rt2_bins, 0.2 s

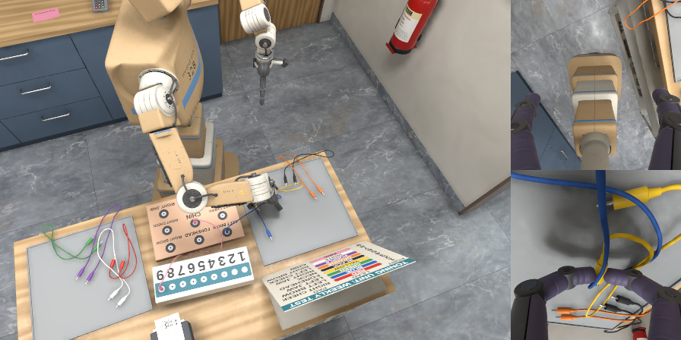R 405 -384 27, 27 18 -95, -56 83 0, 6, tips 0 -7 129, 0 15 129. L 347 -19 266, 0 0 -100, 0 -100 0, 126, tips 0 75 146, 0 -74 147. Base. Camera 293 -951 1310, 3 48 -88, 100 1 3

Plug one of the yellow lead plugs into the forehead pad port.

0 115 131 122 128 128 128 255 128 128 128 128 128 128 128 128 128 128 128 128 0 128 128 128 128 128 128 128 128 128
